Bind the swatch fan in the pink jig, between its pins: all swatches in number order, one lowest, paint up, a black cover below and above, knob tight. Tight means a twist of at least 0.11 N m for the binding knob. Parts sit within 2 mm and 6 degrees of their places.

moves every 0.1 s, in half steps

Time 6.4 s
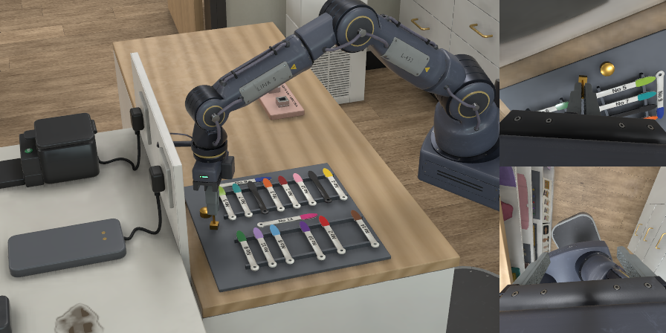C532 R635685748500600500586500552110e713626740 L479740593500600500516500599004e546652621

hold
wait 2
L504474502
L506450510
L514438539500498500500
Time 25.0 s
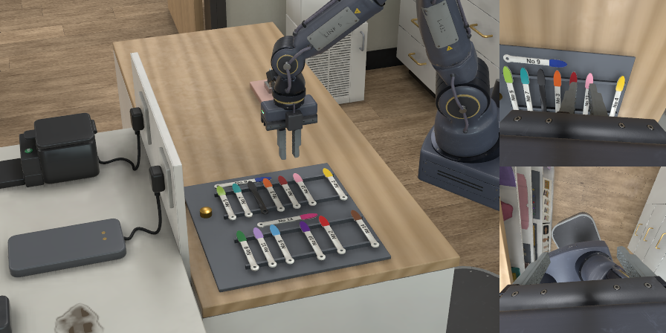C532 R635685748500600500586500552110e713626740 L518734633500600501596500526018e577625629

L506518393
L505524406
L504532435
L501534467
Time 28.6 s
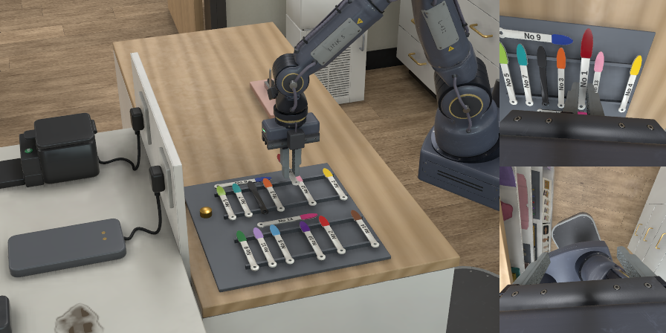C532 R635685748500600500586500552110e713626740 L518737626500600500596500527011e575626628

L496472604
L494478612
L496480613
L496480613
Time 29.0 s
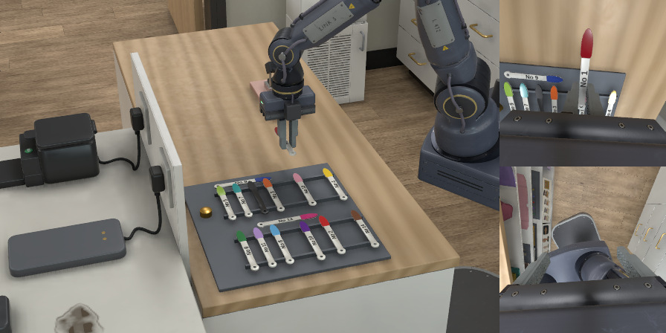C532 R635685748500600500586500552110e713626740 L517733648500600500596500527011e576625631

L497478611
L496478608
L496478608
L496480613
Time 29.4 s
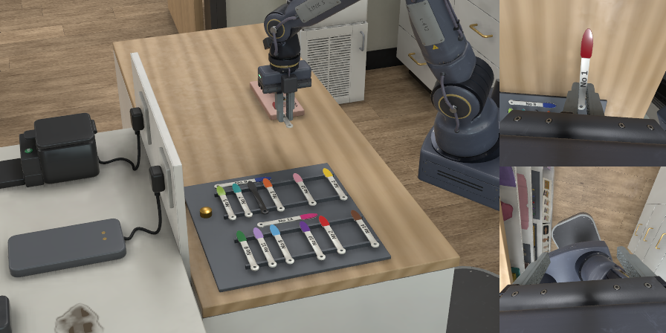C532 R635685748500600500586500552110e713626740 L516729671500600500596500527011e572626636

L495482610
L496484613
L497488611
L497490611
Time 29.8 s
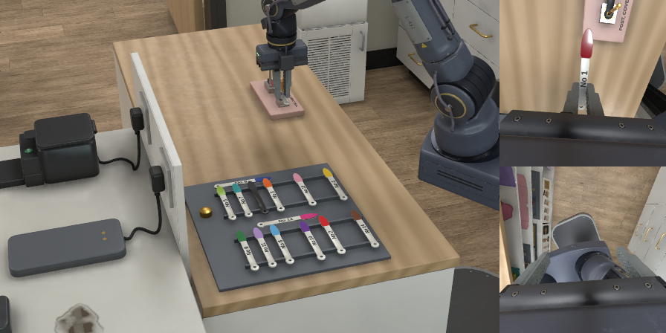C532 R635685748500600500586500552110e713626740 L516726694500600500596500527011e566628646

L496492613
L496496608
L495498610
L497498606499502502500
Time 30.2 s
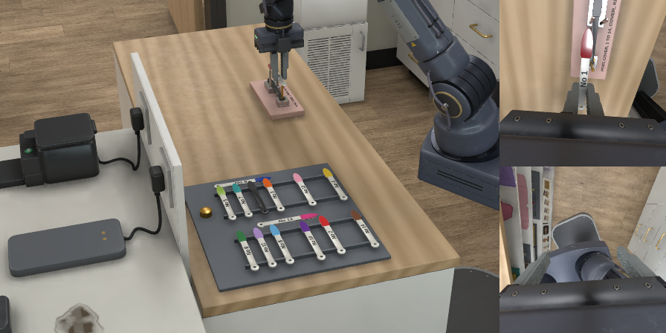C532 R635685748500600500586500552110e713626740 L515725714500600500596500527011e561633660

L497500597
L499510572
L499518542
L499514515
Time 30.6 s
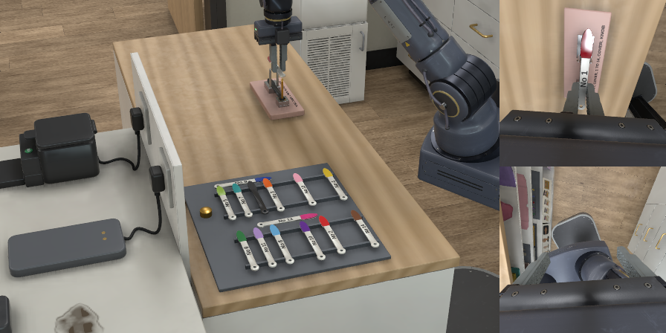C532 R635685748500600500586500552110e713626740 L514728730500600499596500526011e558639672

hold
L501498498
hold
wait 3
L500498496
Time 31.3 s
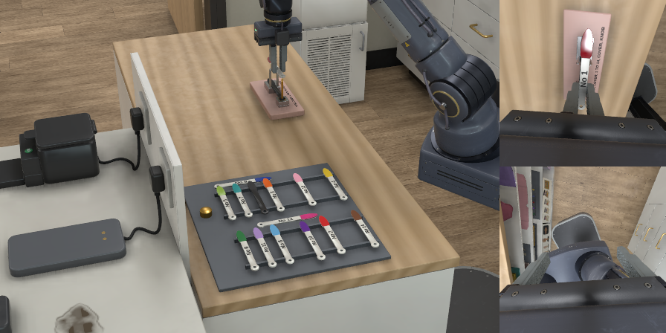C532 R635685748500600500586500552110e713626740 L514728730500600500596500526011e557639672

hold
hold
hold
L501504498
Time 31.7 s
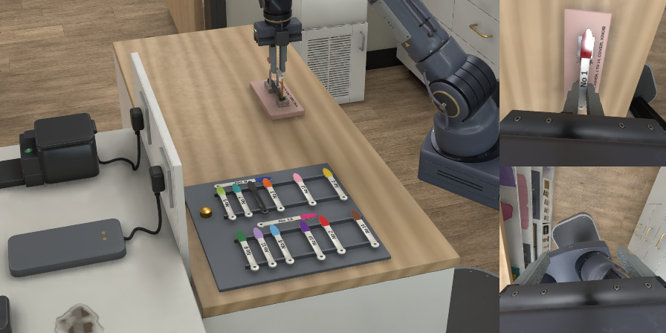C532 R635685748500600500586500552110e713626740 L514728730500600500596500526011e557639672

L501508498500498500500
L501514498
L503520499
L503536499
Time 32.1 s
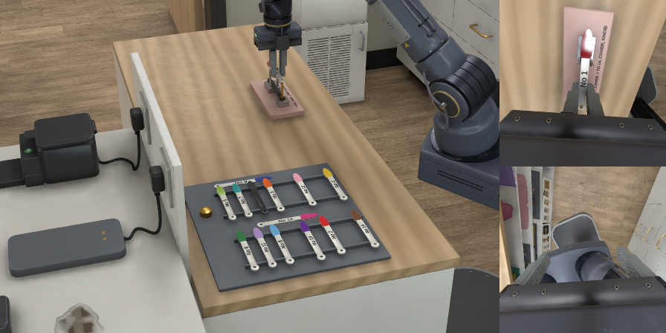C532 R635685748500600500586500552110e713626740 L514732730500600500596500527012e557640673

L501548498
L501556498
L501548498502500501510
L503528499502500501507
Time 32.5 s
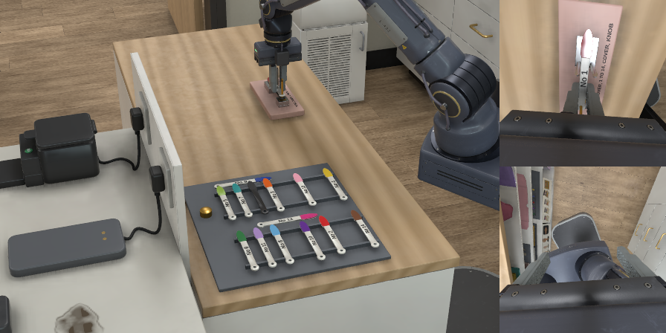C532 R635685748500600500586500552110e713626740 L514742730500600500596500527011e554644675

L501508498
hold
hold
hold
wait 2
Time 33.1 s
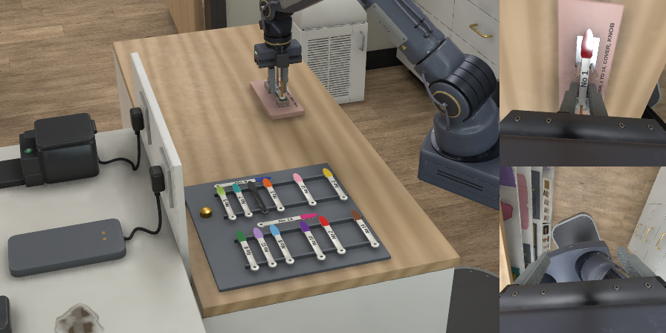C532 R635685748500600500586500552110e713626740 L514743730500600500596500527018e554644675

L503474499
L502448496
L504420493
L506410480
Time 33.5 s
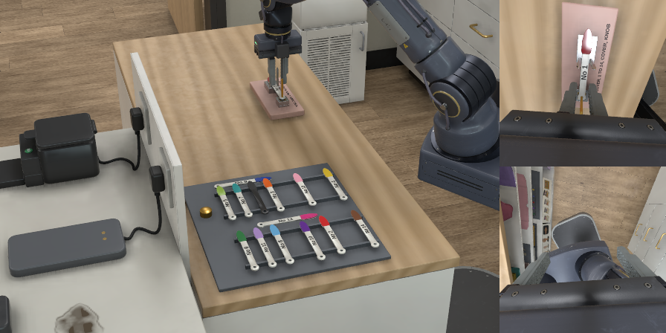C532 R635685748500600500586500552110e713626740 L514734729500600500596500527018e556640672

L511426447
L516462412
L518488386
L519498384
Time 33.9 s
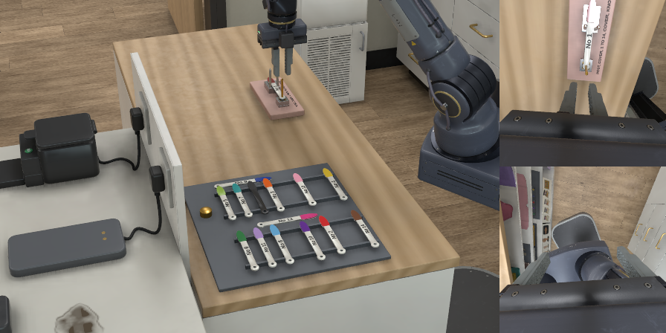C532 R635685748500600499586500552110e713626740 L517724714499600500596500527018e562632659

L520506387
L520510387
L520510387
L521510385
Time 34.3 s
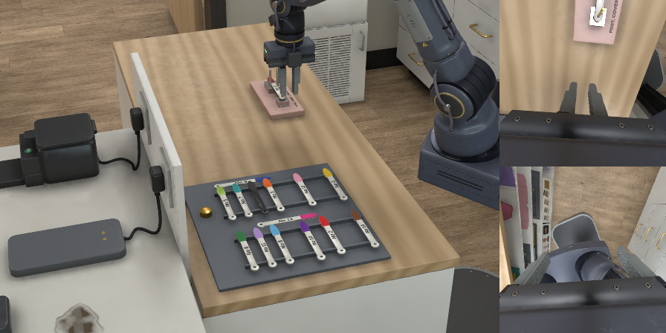C532 R635685748500600499586500552110e713626740 L520726691499600500596500527018e569626644

L522510388
L522510388
L521508385
L519508384
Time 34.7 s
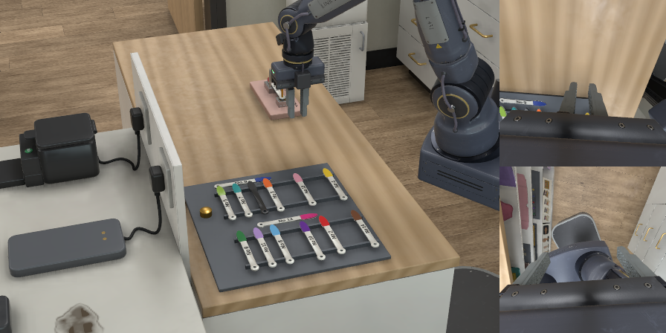C532 R635685748500600499586500552110e713626740 L524728667499600500596500527018e578623633

L520508387
L521510389
L521510389
L520510387
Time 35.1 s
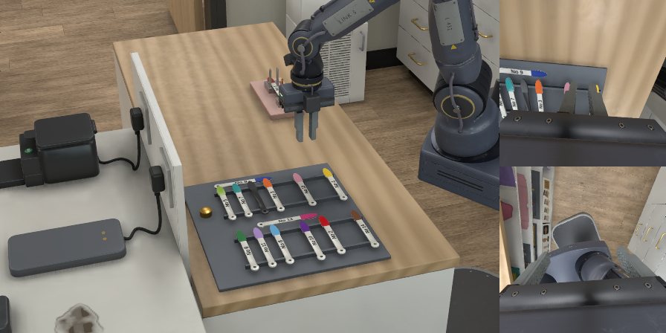C532 R635685748500600500586500552110e713626740 L528730644499600500596500527018e586622627

L520510387
L520510387
L520510387
L520510387
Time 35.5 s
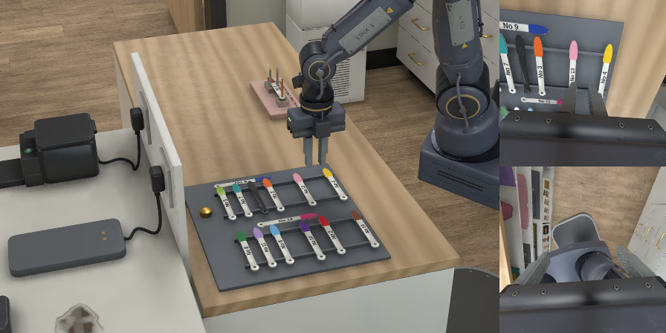C532 R635685748500600500586500552110e713626740 L532733621500600500596500527018e590621626

L520510387
L519510388
L519510388
L519510388
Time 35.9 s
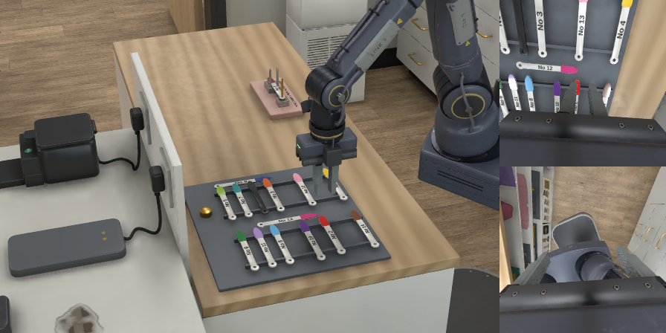C532 R635685748500600500586500552110e713626740 L535735601500600500596500527018e585623625

L518512390
L518518399
L511528434
L507534465
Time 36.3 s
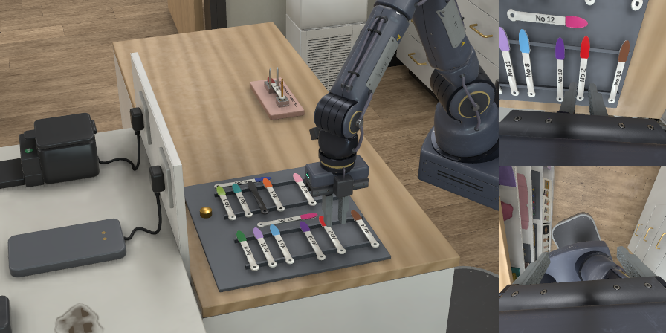C532 R635685748500600500586500552110e713626740 L538738579500600500596500527018e575627623

L503524490
L501510498
hold
hold
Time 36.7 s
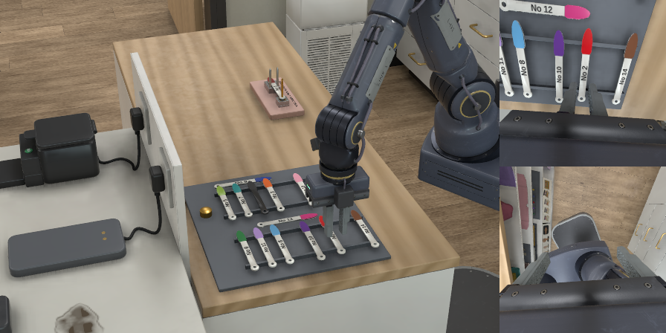C532 R635685748500600500586500552110e713626740 L538742577500600500596500527018e572629621

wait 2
L501498503
hold
L503498504
hold
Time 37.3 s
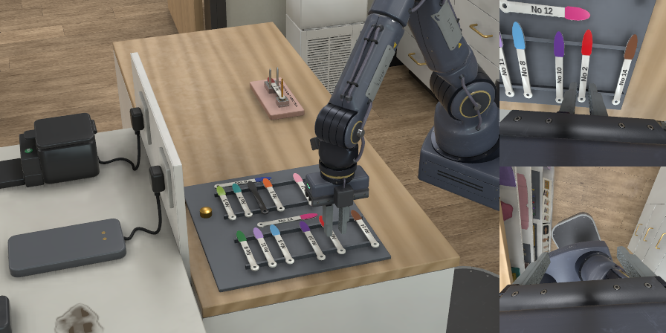C532 R635685748500600500586500552110e713626740 L538742577500600500596500527018e573629622

hold
hold
L502510501
L502522501
L502528501500502500500
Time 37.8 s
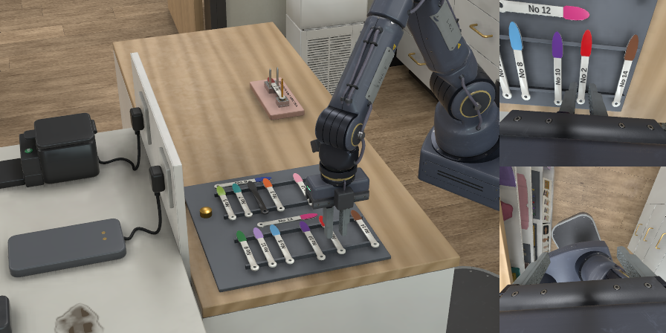C532 R635685748500600500586500552110e713626740 L539744577500600500596500527018e571630621

L502522501
L503512499500500500500
hold
L500498500
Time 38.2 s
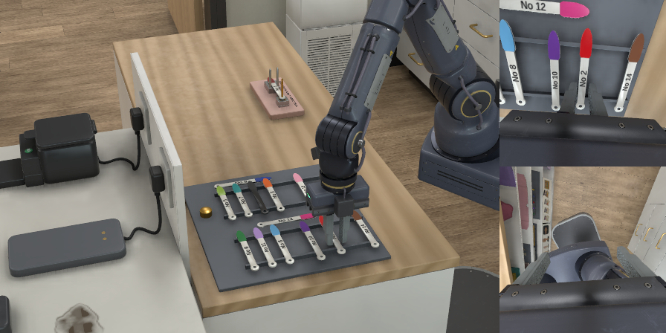C532 R635685748500600500586500552110e713626740 L539748577500600500596500527018e569631620

L499498502500500500490
hold
hold
hold
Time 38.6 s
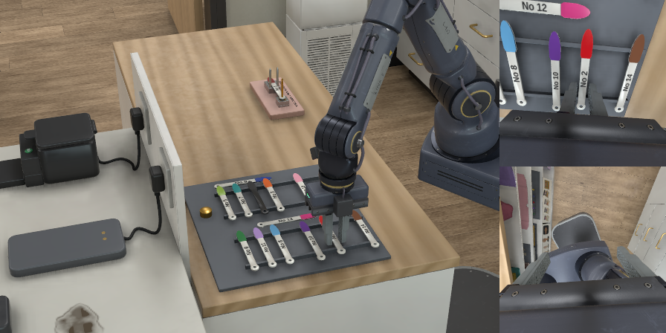C532 R635685748500600500586500552110e713626740 L538748577500600500596500527018e569631620

hold
hold
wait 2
L503476504
L501454512
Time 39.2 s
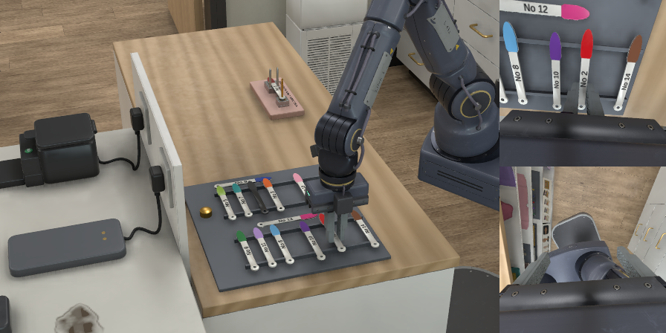C532 R635685748500600500586500552110e713626740 L538745578500600500596500527011e570631621

L493446544
L489456578
L484468602
L483478613
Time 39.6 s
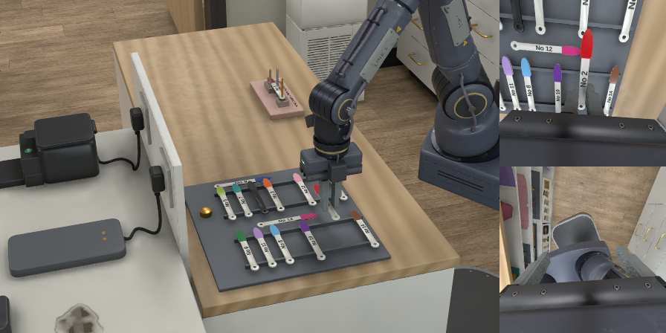C532 R635685748500600500586500552110e713626740 L536737594500600500596500527011e581624625

L481484616
L482486614
L484486615
L484486615
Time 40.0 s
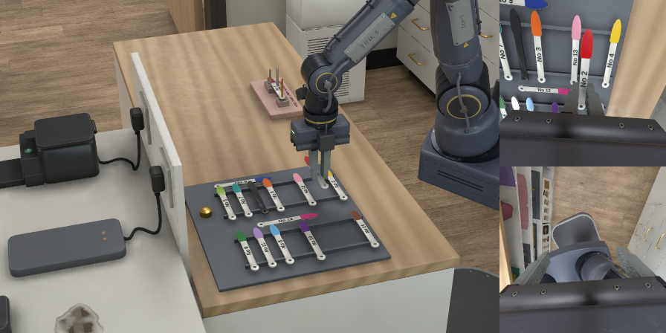C532 R635685748500600500586500552110e713626740 L532734617500600500596500526011e588622626

L483486613
L482486614
L483486613
L483484613
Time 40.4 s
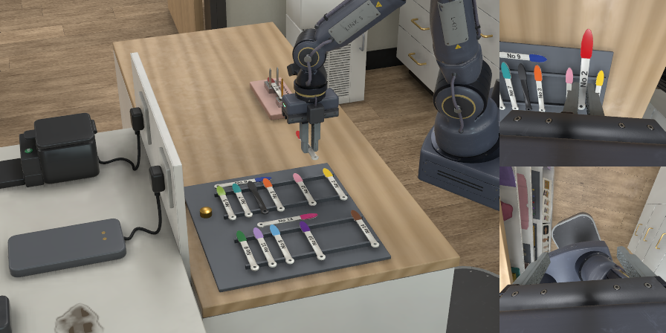C532 R635685748500600500586500552110e713626740 L529731640500600500596500527011e587622627

L483486613
L482486614
L481486612
L482484614
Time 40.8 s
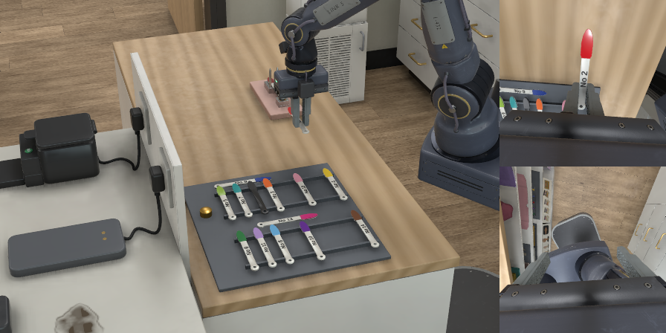C532 R635685748500600500586500552110e713626740 L525728664500600500596500527011e580623632

L483486613
L483488613
L483490613
L482490614
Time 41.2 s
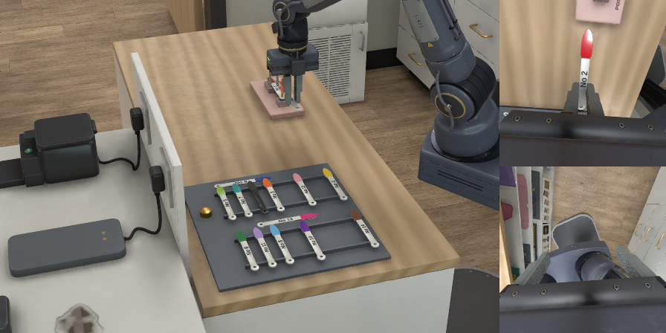C532 R635685748500600500586500552110e713626740 L521726687500600500596500527011e572625642

L482492614
L482494614
L484496611
L482498610
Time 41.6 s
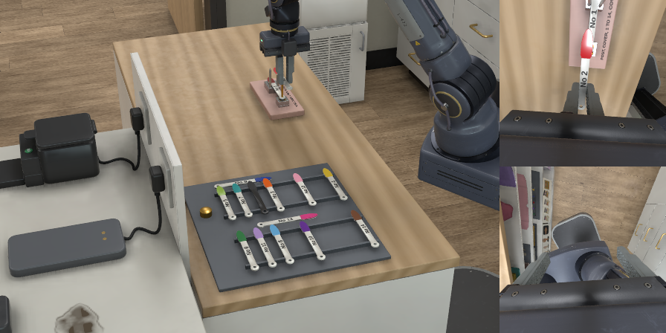C532 R635685748500600500586500552110e713626740 L518725708500600500596500527011e564630656

L483498608
L485500600
L489510573
L494518542
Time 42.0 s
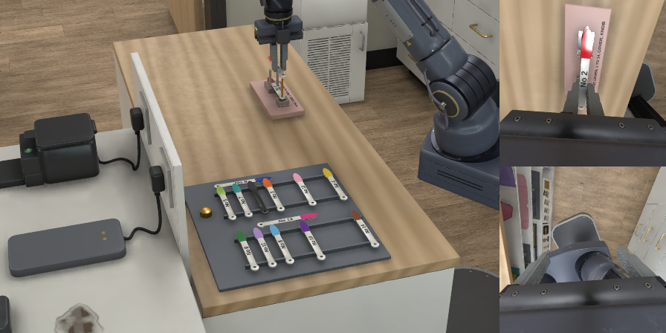C532 R635685749500600500586500552110e713626740 L515726728500600500596500527011e559637670

L497514519
hold
hold
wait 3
L502498496
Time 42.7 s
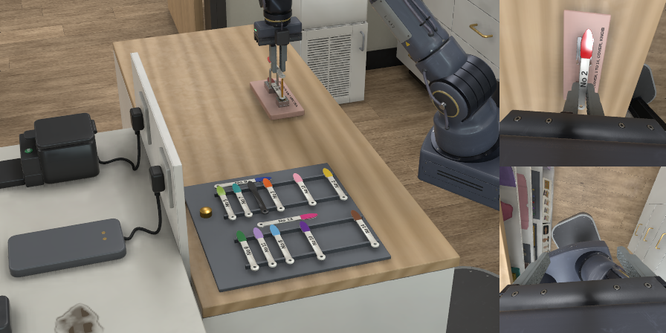C532 R635685748500600500586500552110e713626740 L514728730500600500596500527011e558639672

hold
hold
hold
L499504497
L499508497
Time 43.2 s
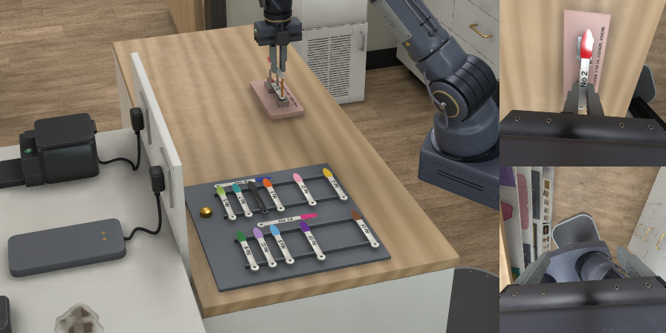C532 R635685748500600500586500552110e713626740 L514728730500600500596500527011e558639672

L501512498
L501518498
L501532498
L501546498
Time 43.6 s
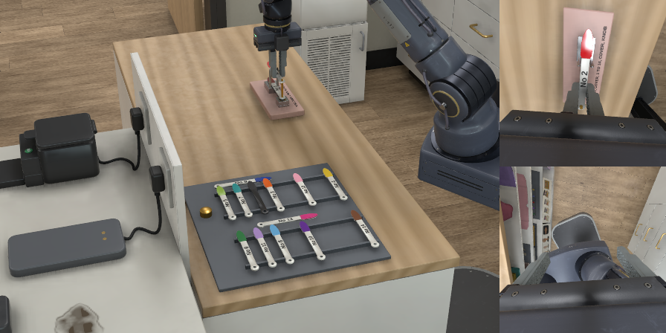C532 R635685748500600500586500552110e713626740 L514731730500600500596500527011e557640673

L501552498500498500500
L501546498500498500507
L501528498
hold
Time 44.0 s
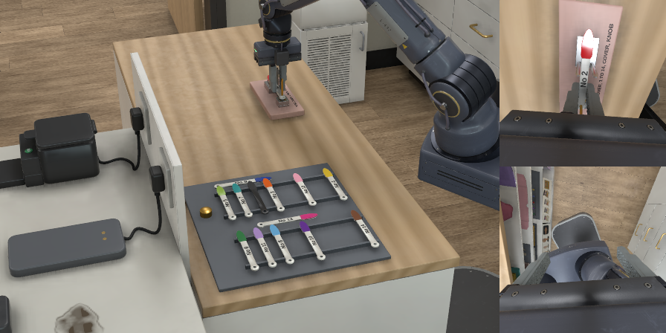C532 R635685748500600500586500552110e713626740 L514742730500600500596500528011e555644676

hold
hold
L503498499
hold
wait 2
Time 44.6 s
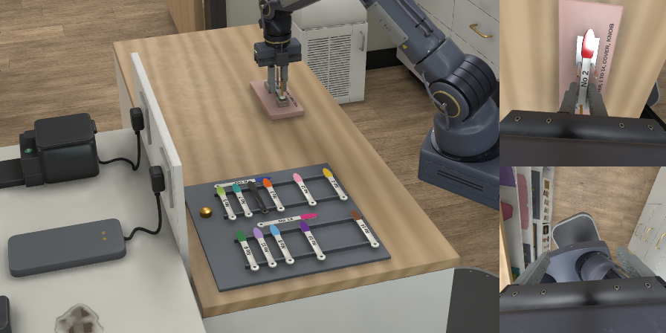C532 R635685748500600500586500552110e713626740 L514742730500600500596500528018e555643676

L501476498
L501450498
L502422492
L502412479
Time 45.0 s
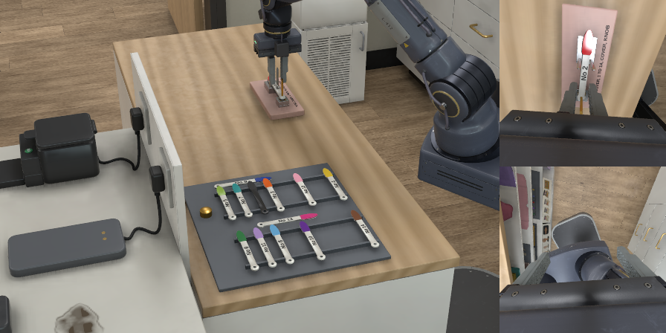C532 R635685748500600500586500552110e713626740 L514733730500600500596500528018e557640673

L500430444
L499462410
L498490386
L498502386
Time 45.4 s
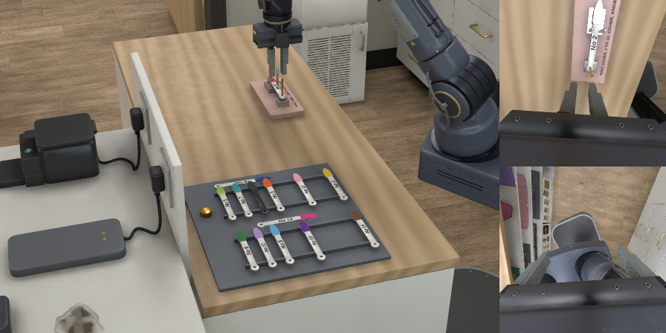C532 R635685748500600499586500552110e713626740 L514724717500600500596500528018e561633661

L497510384
L499514385
L499514387
L499514389
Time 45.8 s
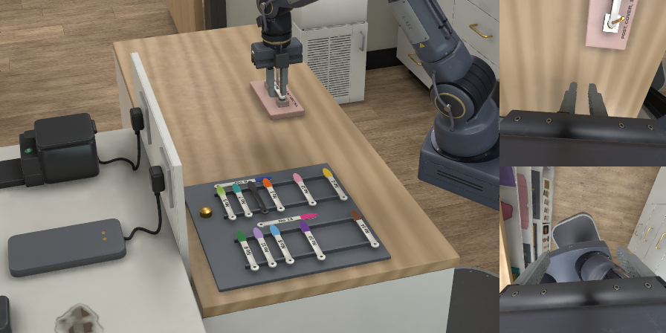C532 R635685748500600499586500552110e713626740 L513727691500600500596500528018e565629647

L499514387
L500514386
L499512387
L498512386500502500500
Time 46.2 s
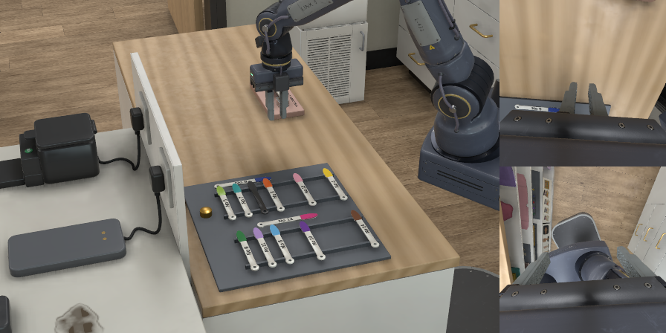C532 R635685748500600499586500552110e713626740 L512729671500600500596500528018e570627638

L499514385
L499514387
L499514389
L499512389
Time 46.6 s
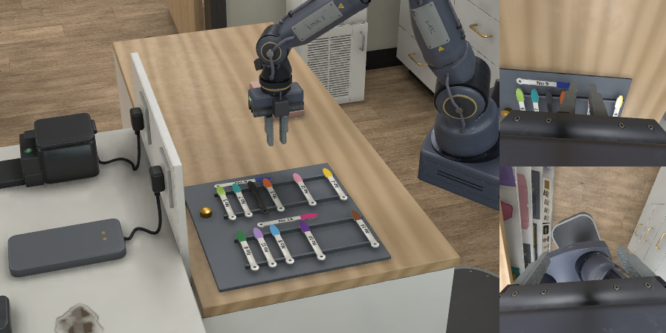C532 R635685748500600500586500552110e713626740 L511732647500600500596500527018e572627632

L499512389
L499514389
L499520392
L499524405
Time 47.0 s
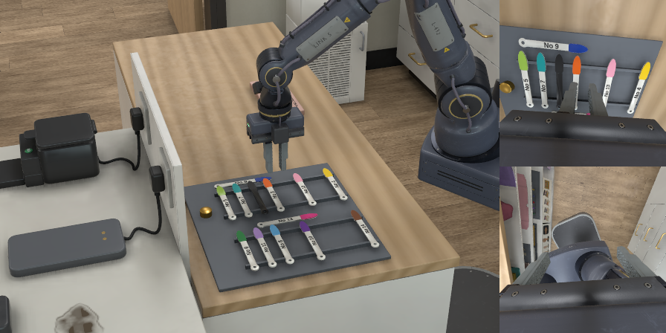C532 R635685748500600500586500552110e713626740 L511736625500600500596499527018e571628628

L500530435
L499534466
L501524489
hold
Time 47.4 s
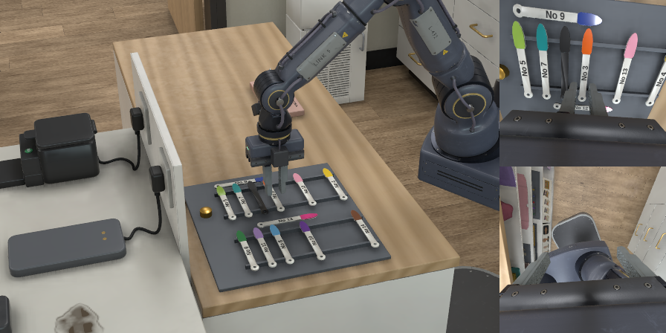C532 R635685748500600500586500552110e713626740 L510742613500600500596500527018e566631626

hold
hold
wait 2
L503498504
hold
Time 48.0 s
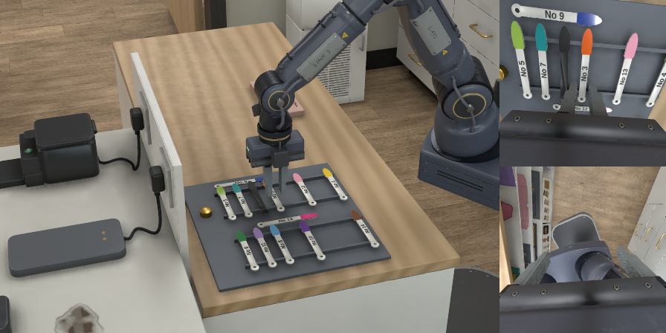C532 R635685748500600500586500552110e713626740 L510743613500600500596500527018e567631626

hold
hold
L502510501
L502520501
L502526501
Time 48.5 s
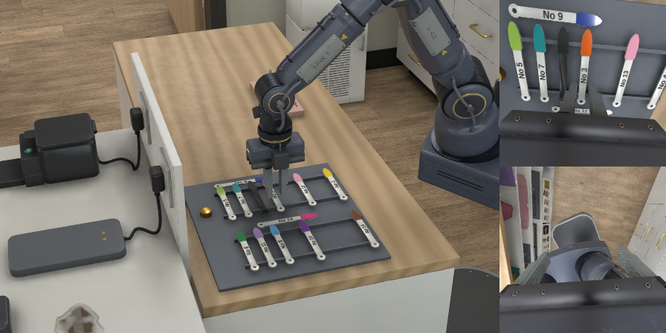C532 R635685748500600500586500552110e713626740 L510744613500600500596500527018e565632626

L502520501
L502512501
hold
hold
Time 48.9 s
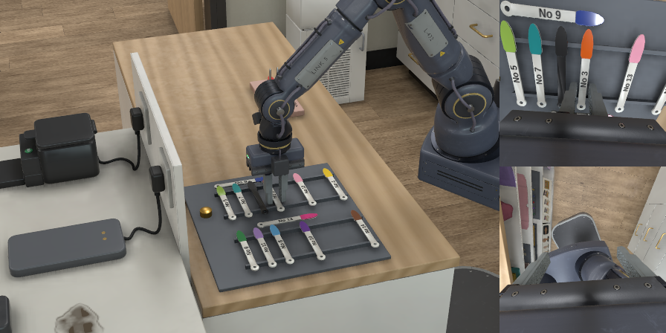C532 R635685748500600500586500552110e713626740 L510748614500600500596500527018e564633626

L503498499499500502490
hold
hold
hold
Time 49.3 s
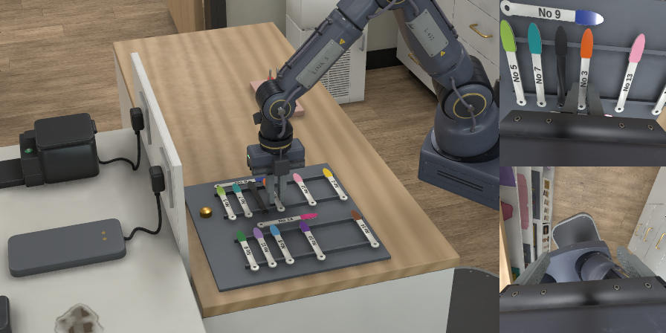C532 R635685748500600500586500552110e713626740 L510748613500600500596500527011e564633626

hold
hold
L501476503
L501454512
L503444542
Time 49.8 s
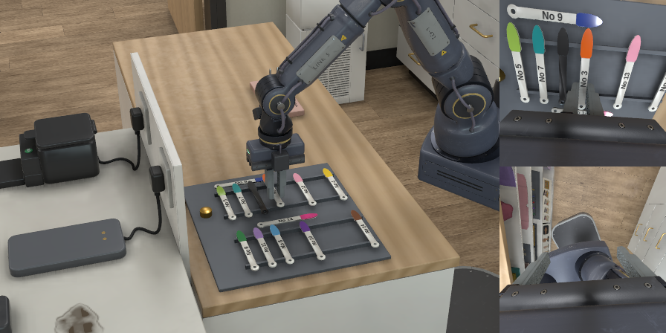C532 R635685748500600500586500552110e713626740 L510744614500600500596501527011e566631626

L505450574
L505462599
L505472608
L504478615
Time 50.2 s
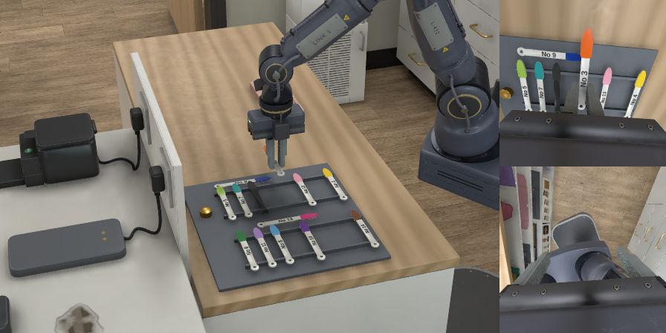C532 R635685748500600500586500552110e713626740 L511736632499600500596501527011e572627630

L504478615
L505480613
L505480613
L504480610
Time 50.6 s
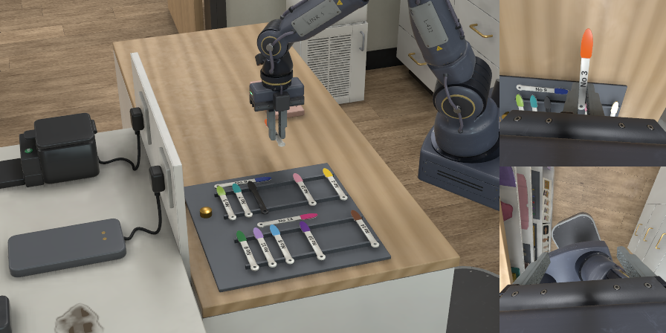C532 R635685748500600500586500552110e713626740 L512732653500600499596501527011e572626634

L504478610
L504480615
L505482613
L504484610
